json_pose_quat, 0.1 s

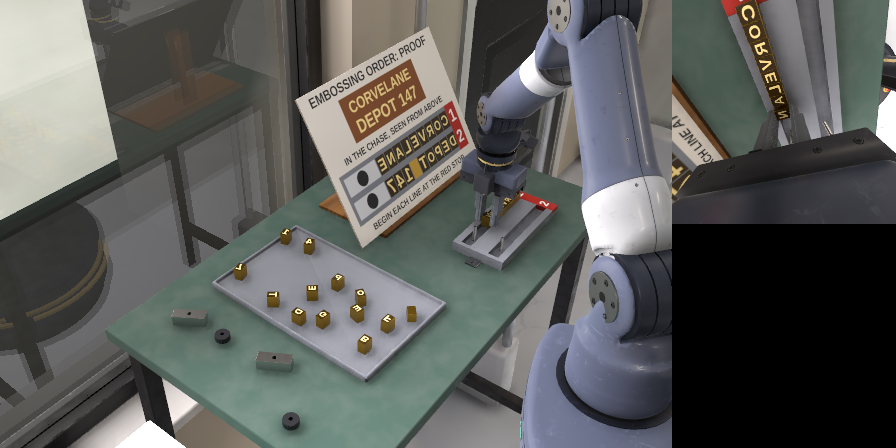R 292 -389 40, 0 0 -100, -93 36 0, 19. Base. Camera 212 780 874, 25 -76 -60, -95 -30 -2
{"arm": {"position": [0.292, -0.389, 0.040], "rotation": [0.000, -0.567, 0.824, -0.003], "gripper": 0.019}, "base": [0.000, 0.000, 0.000]}

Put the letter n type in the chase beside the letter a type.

{"arm": {"position": [0.292, -0.390, 0.036], "gripper": 0.015}}
